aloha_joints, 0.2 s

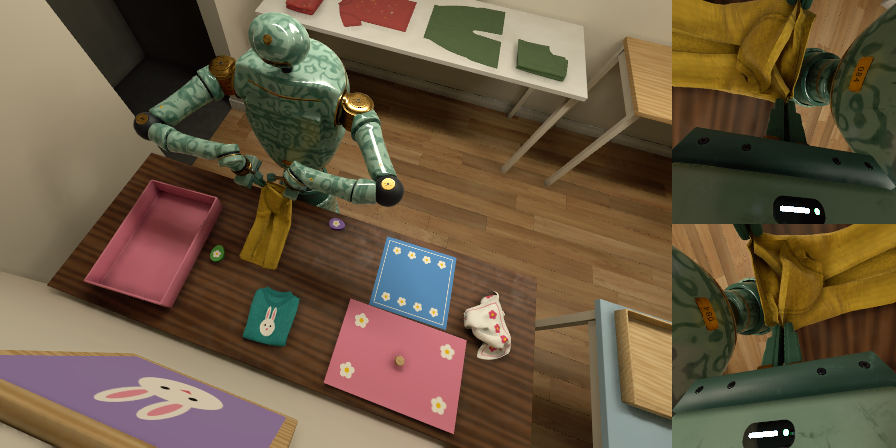R joints 88 35 -92 129 116 -85 29, 299 -50 158, -21 28 -94, 98 0 -22, 4. L joints 97 40 -103 133 116 -75 23, 288 75 159, -22 -28 -93, -97 0 23, 3. Torso joints 330. Base. Camera 809 386 1124, -41 -10 -90, -32 95 5
[1.700, 0.691, -1.789, 2.315, 2.022, -1.312, 0.399, 0.03, 1.540, 0.608, -1.614, 2.247, 2.021, -1.489, 0.504, 0.04, 0.330, 0.000, 0.000, 0.000]

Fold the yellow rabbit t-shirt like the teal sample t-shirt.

[1.742, 0.697, -1.763, 2.272, 2.164, -1.348, 0.347, 0.02, 1.587, 0.604, -1.588, 2.198, 2.150, -1.512, 0.467, 0.01, 0.330, 0.000, 0.000, 0.000]
